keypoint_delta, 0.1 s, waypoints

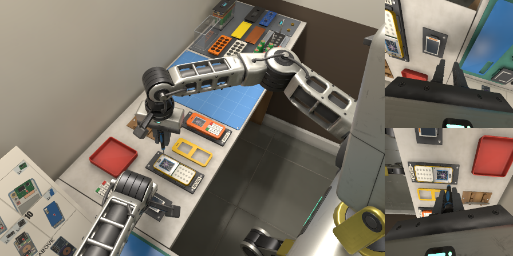R -63 651 460, -1 100 0, -97 -1 24, 16. L -117 698 271, -11 98 18, -47 11 -88, 20. Base. Camera 759, 2 79 61, 100 -3 0

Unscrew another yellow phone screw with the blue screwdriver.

R500507501484500517519500481 L500500501499501499500501499 B500500500
